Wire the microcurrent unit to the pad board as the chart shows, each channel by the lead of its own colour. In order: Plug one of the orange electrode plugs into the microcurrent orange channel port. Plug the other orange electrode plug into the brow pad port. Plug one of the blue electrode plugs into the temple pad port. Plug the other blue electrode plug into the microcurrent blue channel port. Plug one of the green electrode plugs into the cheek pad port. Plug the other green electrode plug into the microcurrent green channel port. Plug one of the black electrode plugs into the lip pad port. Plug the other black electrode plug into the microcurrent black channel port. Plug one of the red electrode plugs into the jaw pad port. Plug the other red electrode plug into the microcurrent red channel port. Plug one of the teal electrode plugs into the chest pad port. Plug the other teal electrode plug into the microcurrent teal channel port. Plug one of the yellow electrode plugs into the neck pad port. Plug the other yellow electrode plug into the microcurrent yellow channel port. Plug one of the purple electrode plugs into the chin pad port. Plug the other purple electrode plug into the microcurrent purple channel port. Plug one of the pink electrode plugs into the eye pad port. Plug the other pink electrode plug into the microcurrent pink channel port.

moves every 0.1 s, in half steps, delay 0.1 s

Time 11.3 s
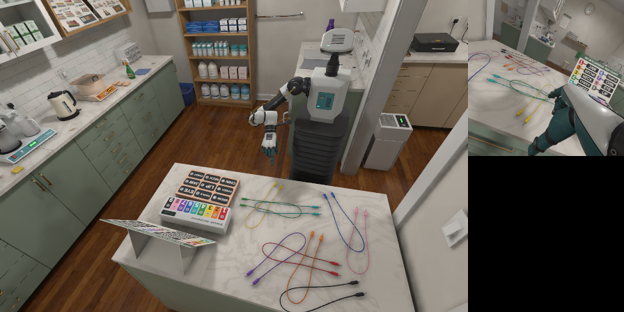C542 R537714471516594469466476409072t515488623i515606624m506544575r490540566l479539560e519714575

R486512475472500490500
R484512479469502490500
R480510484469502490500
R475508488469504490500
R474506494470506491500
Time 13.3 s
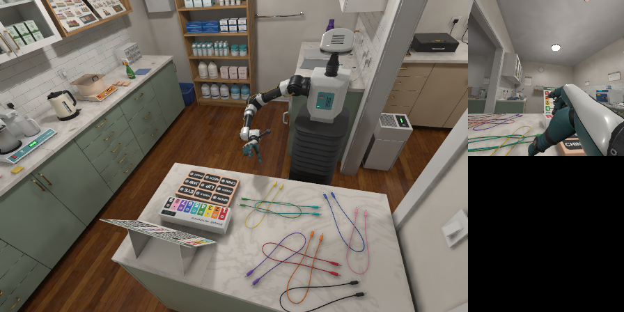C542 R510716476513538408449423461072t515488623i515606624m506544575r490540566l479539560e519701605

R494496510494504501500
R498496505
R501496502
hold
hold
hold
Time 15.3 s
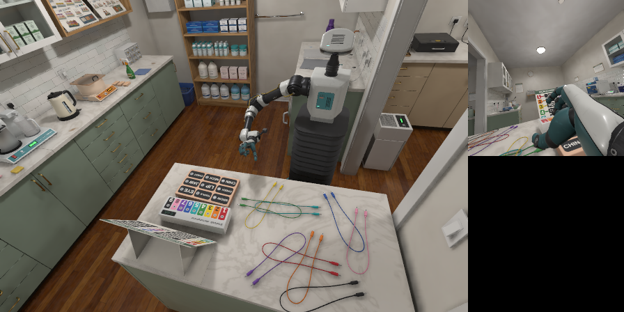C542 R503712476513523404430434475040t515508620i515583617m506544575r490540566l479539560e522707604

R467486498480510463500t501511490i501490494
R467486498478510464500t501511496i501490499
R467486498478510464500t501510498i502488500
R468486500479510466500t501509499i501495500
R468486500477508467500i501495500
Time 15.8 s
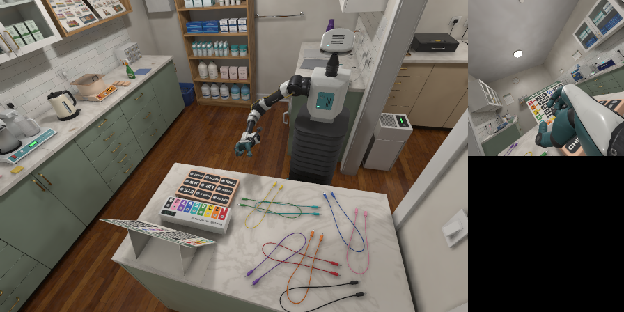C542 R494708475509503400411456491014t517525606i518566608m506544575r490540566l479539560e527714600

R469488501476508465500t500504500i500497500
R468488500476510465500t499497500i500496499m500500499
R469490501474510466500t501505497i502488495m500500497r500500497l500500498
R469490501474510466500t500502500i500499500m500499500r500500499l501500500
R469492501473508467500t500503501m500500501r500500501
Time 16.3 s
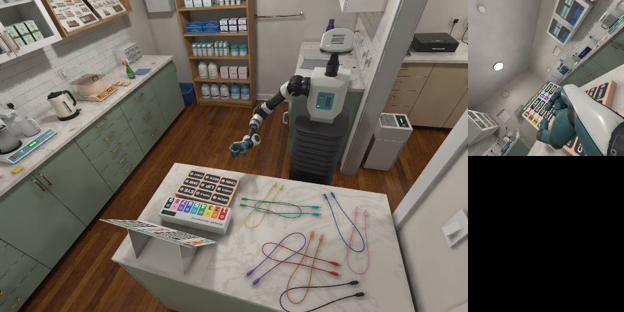C542 R485705476499480402401485505002t518532605i519556606m506543573r490540565l479539559e531720595

R469492501474508469500l500500501
R470494500474508469500
R471496502474510469500
R473498501471510468500
R473498501471508468500
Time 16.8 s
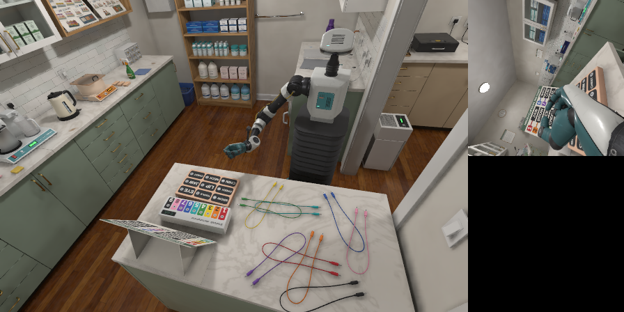C542 R477704477486463408401510511005t517532607i518561608m506544574r490540566l479539560e536726588

R472500499471508468500
R474500498472508470500
R478504498472508470500
R478504498472508470500
R480506497472510470500
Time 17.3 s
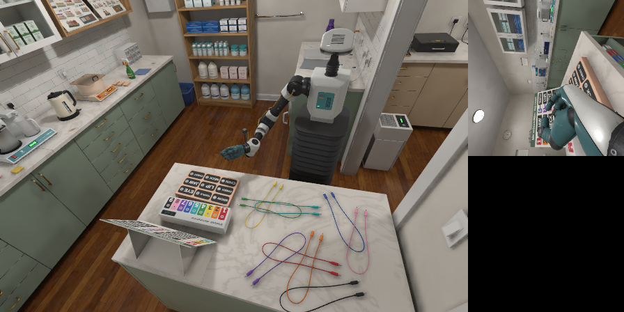C542 R470704477469449420408538511005t517532607i518561608m506544574r490540566l479539560e540731579

R483506494472510470500
R484508493472508470500
R485508490472508470500
R487508489469508469500
R491510484471508468500
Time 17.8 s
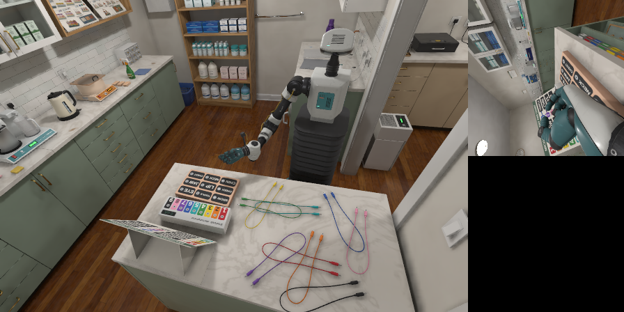C542 R464706476450442436422562506005t517532607i518561608m506544574r490540566l479539560e545734568

R493512483472508470500
R497510481472508470500
R499510478472508470500
R502512474471506468500
R504512470473506467500
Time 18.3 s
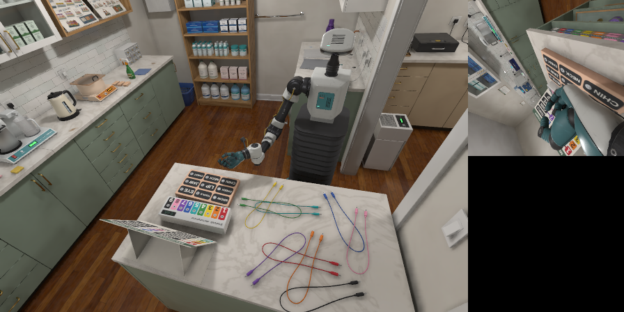C542 R462710472431444453440580493005t517532607i518561608m506544574r490540566l479539560e550735556

R509510467473506467500
R514508463473506467500
R517508461473506467500
R521506454474504466500
R526504452474504466500
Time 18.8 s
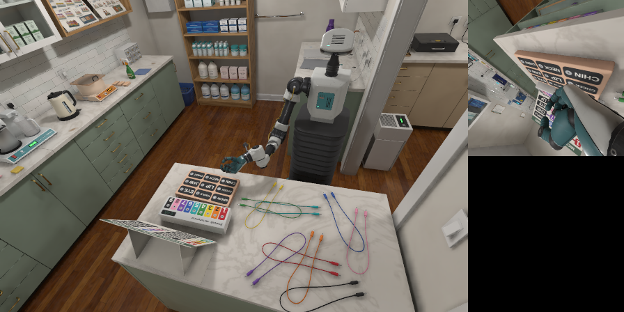C542 R464714464416457469463590476005t517532607i518561608m506544574r490540566l479539560e556733543

R532498446474502466500
R535496444477502467500
R533494452480500472500
R525494466487500480500
R514496483
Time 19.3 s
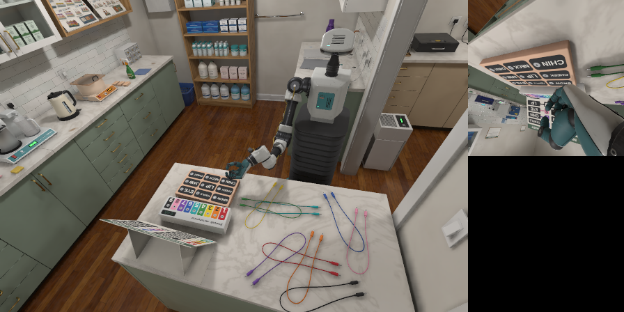C542 R470715452406475476486590460005t517532607i518561608m506544574r490540566l479539560e561729530

R506494494498500496500
hold
hold
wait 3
R502496504
hold
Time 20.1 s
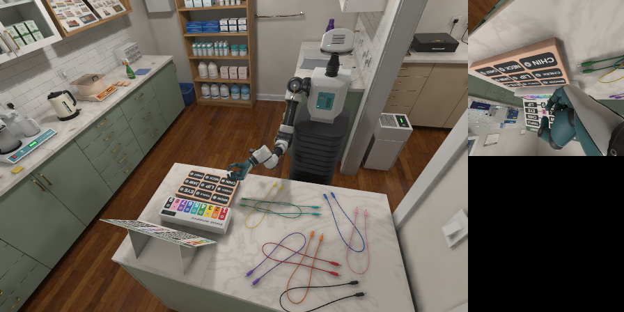C542 R471715451405477477489590458005t517532607i518561608m506544574r490540566l479539560e561729529

hold
hold
B501499501
B505495511
B514487528
B523478546
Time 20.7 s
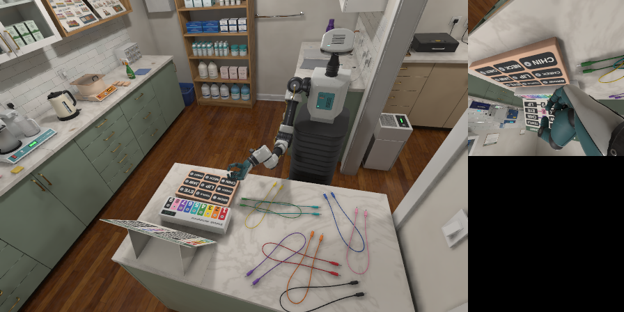C542 R473714445406477473490590458005t517532607i518561608m506544574r490540566l479539560e559729526

B529473556
B530473557
B525478548
B515486530
B507493516
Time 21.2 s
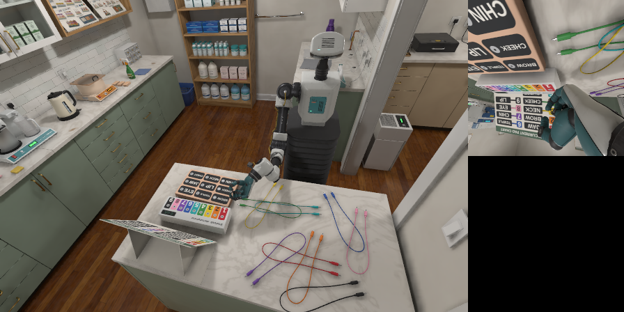C542 R475716413412478459497590457005t517532607i518561608m506544574r490540566l479539560e549729508

B507490518
B513481534
B520472550
B524468557
B523469554
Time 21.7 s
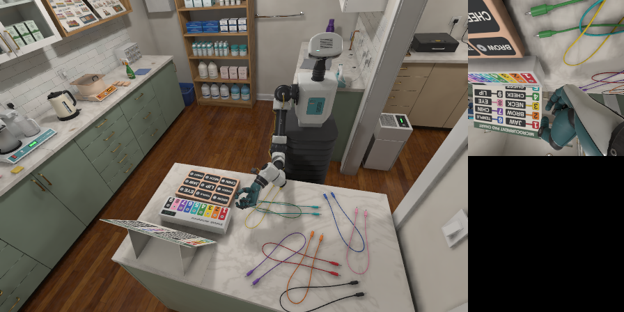C542 R484714396417477449502590456005t517532607i518561608m506544574r490540566l479539560e543729495

B517476541
B508488522
hold
hold
hold
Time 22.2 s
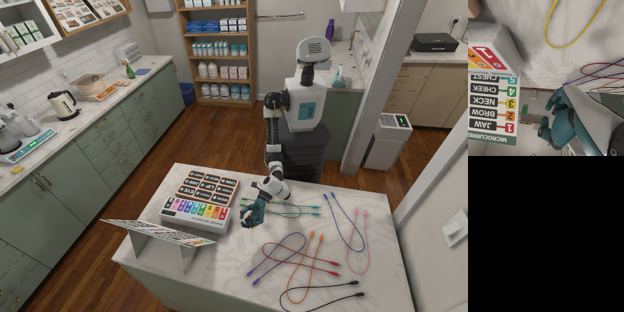C542 R490715379423477441506590457005t517532607i518561608m506544574r490540566l479539560e541729488

hold
hold
hold
hold
hold
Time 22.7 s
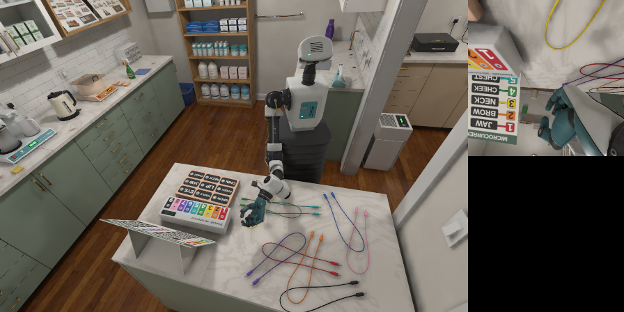C542 R489715379423477441506590457005t517532607i518561608m506544574r490540566l479539560e540729487

hold
hold
R505500497498500492500
R510502492496502484500
R517504489494502473500
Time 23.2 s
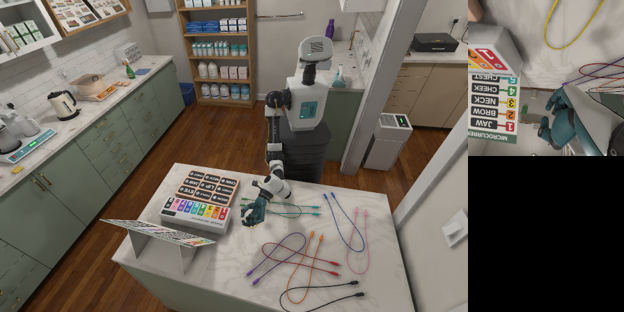C542 R490715379422479441509590457005t517532607i518561608m506544574r490540566l479539560e541728487

R523508483495502466500
R528510480495502462500
R532512480496504459500
R535514481496504459500
R537514480497502458500
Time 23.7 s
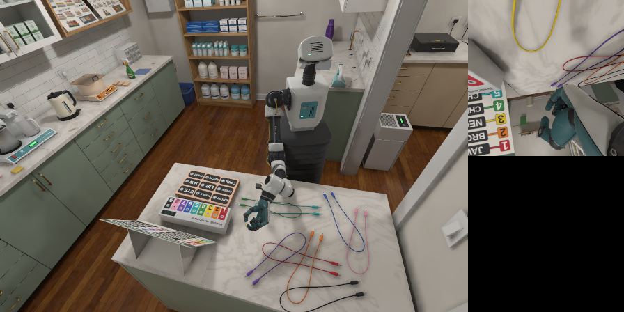C542 R495719375417500444533582453005t517532607i518561608m506544574r490540566l479539560e543724481

R541514480497502458500
R544512480498502460500
R549516482500502459500
R549516482502502458500
R552514483503504460500
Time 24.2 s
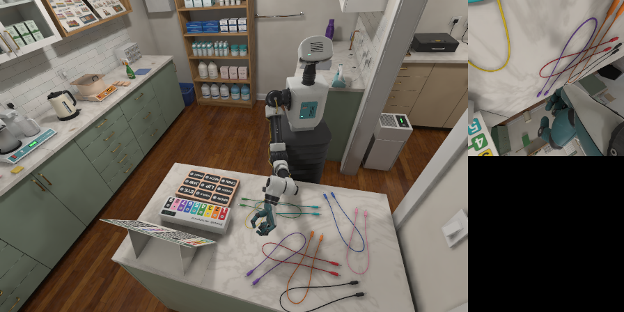C542 R507726369422531445559564451005t517532607i518561608m506544574r490540566l479539560e545720476

R556514485503504460500
R559514488506504460500
R559514488507504459500
R560514489507504459500
R563514490509504458500
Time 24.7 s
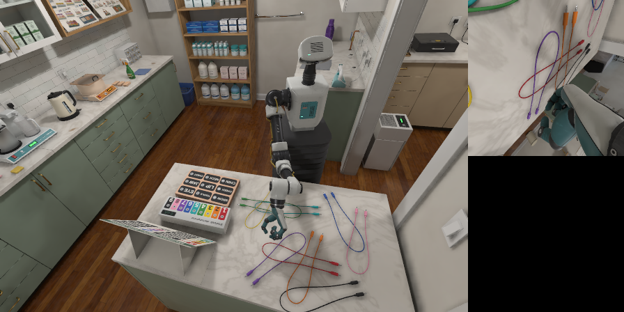C542 R519731366433555450574546451005t517532607i518561608m506544574r490540566l479539560e547715472

R566514496510504460500
R566512496513506461500
R568514499514506463500
R566512500515506462500
R566512504516506464500
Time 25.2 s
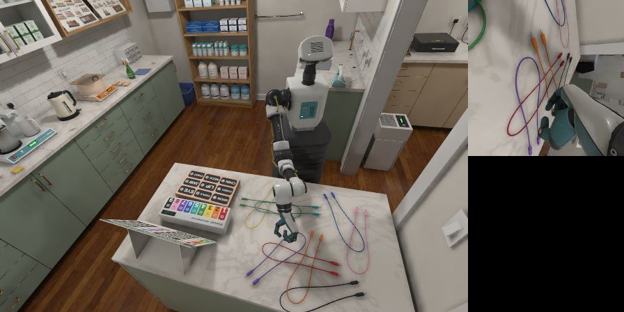C542 R537736365454580461584524451005t517532607i518561608m506544574r490540566l479539560e549711468

R566510507517508465500
R567510509519510464500
R568510511522510465500
R566510512523510467500
R565510514524508469500
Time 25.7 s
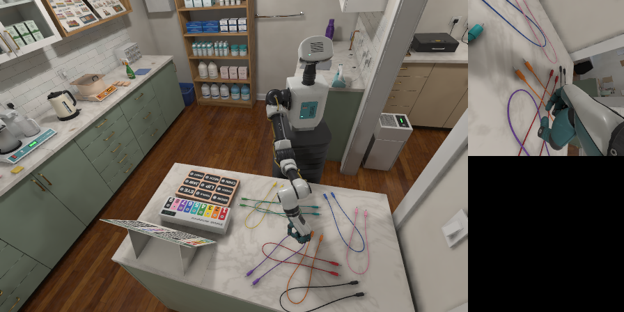C542 R553740367477595478584508447005t517532607i518561608m506544574r490540566l479539560e551706465

R563510518524510469500
R558506518525510470500
R549506519521510477500
R537502514515508482500
R524500510510504490500
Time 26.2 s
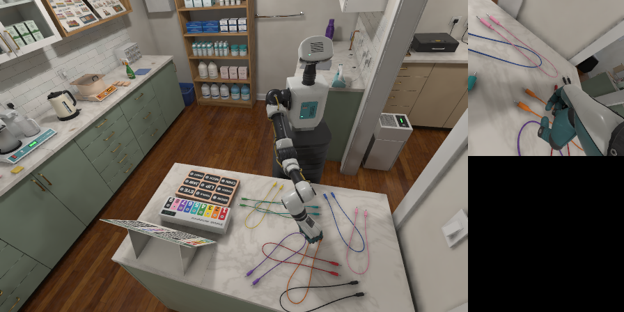C542 R565743371496600496581501442005t517532607i518561608m506544574r490540566l479539560e553703463

R515498506506502494500
hold
hold
hold
R505512513499490498500
R507526521499480498500
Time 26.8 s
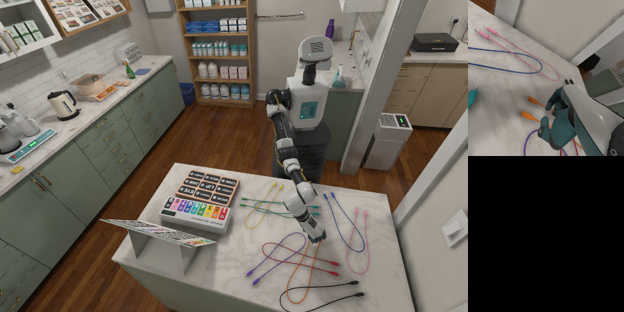C542 R568743372500600500581500441005t517532607i518561608m506544574r490540566l479539560e553703463

R507538521
R503532510500492500500
R502522504
hold
hold
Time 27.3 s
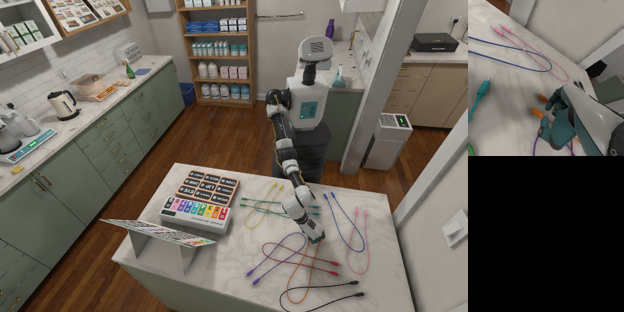C542 R569751375501600500586500448005t517532607i518561608m506544574r490540566l479539560e552704464

hold
R501498502
R501504502
R501508502
R501510502
R502510504
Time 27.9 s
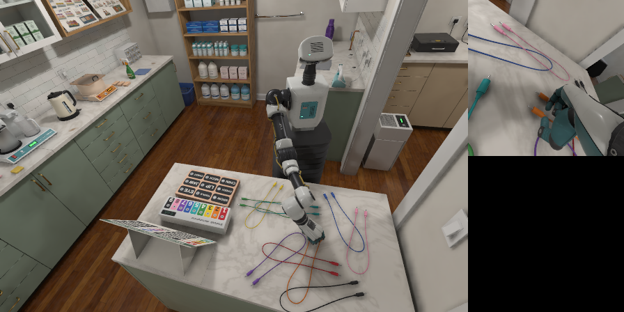C542 R569752375501600500586500448005t517532607i518561608m506544574r490540566l479539560e552704464

R502508504
R502508504
R501510502
R501510502
R502496504
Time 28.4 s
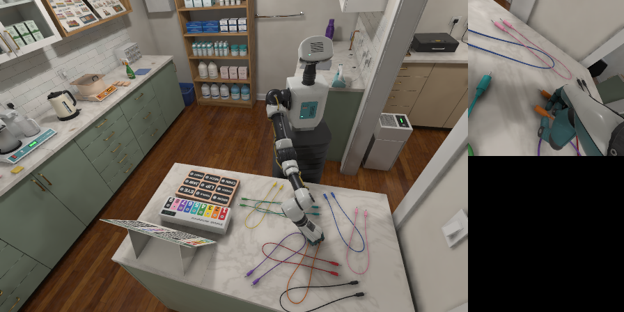C542 R569755375501600500586499448004t517533606i518561607m506544574r490540566l479539560e552704464

hold
hold
Ri500501500
hold
hold
